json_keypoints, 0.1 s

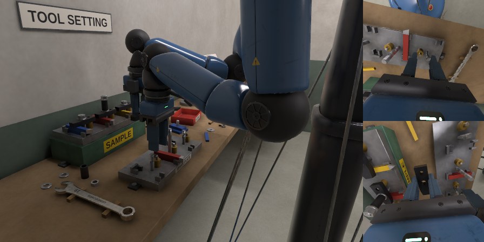R 438 4 136, 0 0 -100, -100 0 0, 27. L 300 118 102, 0 -1 -100, 0 100 -1, 33. Base. Camera -16 622 375, 41 -85 -33, -89 -45 3
{"right": {"points": [438.1, 4.6, 255.7, 461.5, 4.3, 135.7, 414.2, 4.4, 135.8]}, "left": {"points": [299.8, 118.5, 221.5, 299.9, 144.2, 101.4, 300.0, 90.9, 101.7]}, "base": [0.0, 0.0, 0.000]}

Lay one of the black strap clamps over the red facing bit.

{"right": {"points": [422.4, 8.0, 258.5, 441.5, 7.6, 138.4, 403.0, 7.7, 138.5]}, "left": {"points": [332.2, 169.0, 221.3, 332.2, 198.1, 101.3, 332.3, 139.8, 101.3]}, "base": [0.1, -0.1, 0.000]}
